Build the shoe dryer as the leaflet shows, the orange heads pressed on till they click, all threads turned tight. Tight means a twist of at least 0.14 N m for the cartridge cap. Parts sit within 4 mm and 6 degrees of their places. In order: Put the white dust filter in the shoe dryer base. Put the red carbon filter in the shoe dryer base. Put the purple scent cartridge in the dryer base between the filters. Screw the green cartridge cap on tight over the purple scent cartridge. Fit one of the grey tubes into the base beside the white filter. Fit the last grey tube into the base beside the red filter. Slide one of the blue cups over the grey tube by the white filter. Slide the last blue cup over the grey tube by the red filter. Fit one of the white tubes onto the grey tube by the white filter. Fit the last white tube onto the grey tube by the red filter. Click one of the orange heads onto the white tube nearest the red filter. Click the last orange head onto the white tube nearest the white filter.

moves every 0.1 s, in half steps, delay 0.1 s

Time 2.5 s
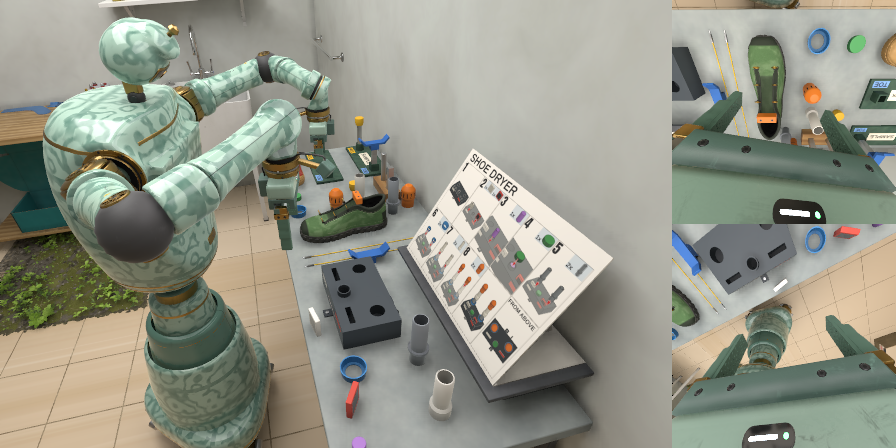C535 R470618421500600500499500400110e431571362 L482635535500600500501500600110e441578595

Re496478499 L498500500e495482497
Re494476499 Le495480497
R498498500e496478499 L498498500e495484497
Re496478501 Le495484497
Re496476501 Le495480497
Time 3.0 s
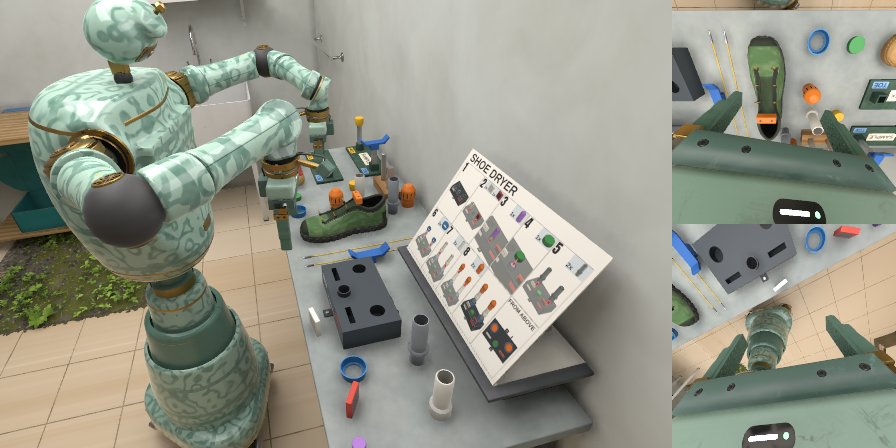C535 R470618421500600500500500400110e430564362 L482634535500600499501501600110e440573594

Re496482501 Le497484496
R500498500e498486500 Le497488496
Re498488500
L498496500
Re498494498 Le498492500
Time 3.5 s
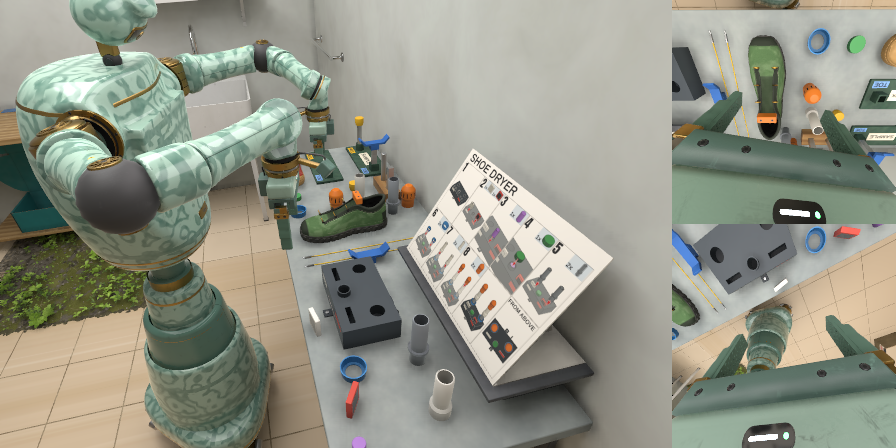C535 R470618421500600500500500400110e429561362 L482635535500600499501501600110e440570593

hold
R498496500
hold
hold
hold
hold
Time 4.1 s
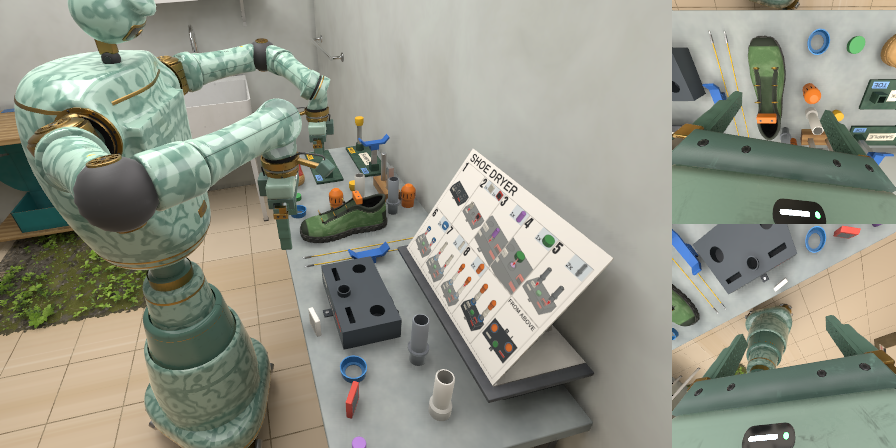C535 R470618421500600500500500400110e429560362 L482634535500600499501501600110e439569593

hold
B503498499
L500498500 B507494498
B510491497
B514488496
B517485495
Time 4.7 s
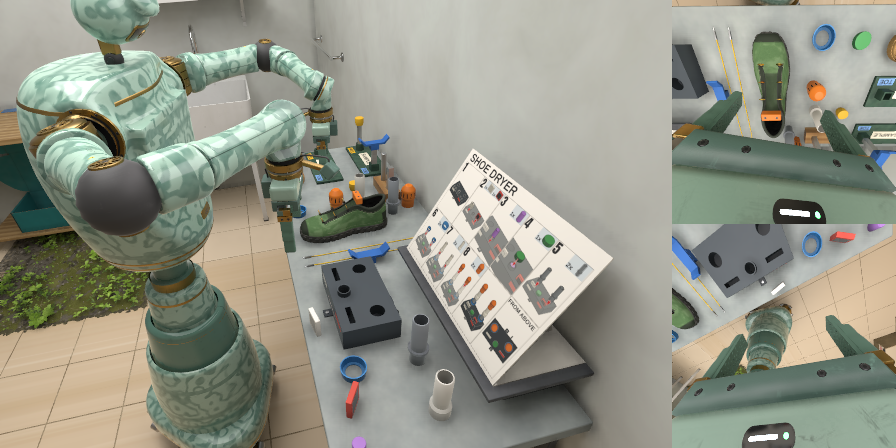C535 R474618417500600500499500400110e432560358 L486634530500600499502501600110e445569589

B520482494
B523481493
B525479493
B526478492
B526477492
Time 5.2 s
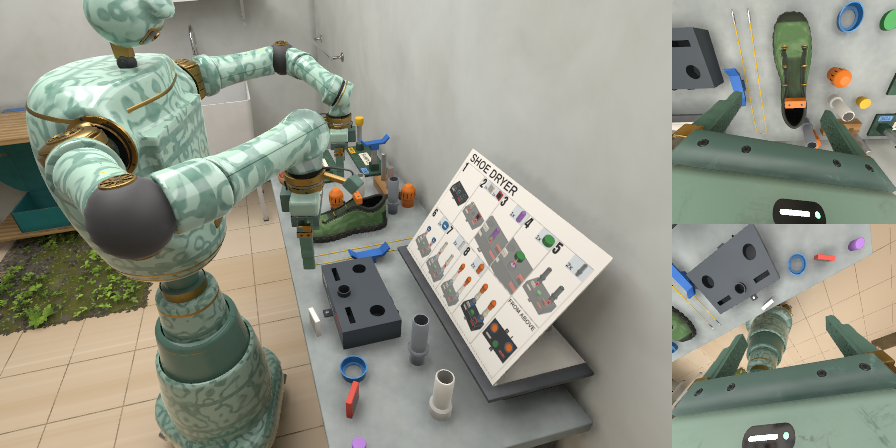C535 R483618405500600500496500400110e439560349 L499634518500600499504501600110e456569579

B526478492
B525478493
B524479493
B522481493
B520483494
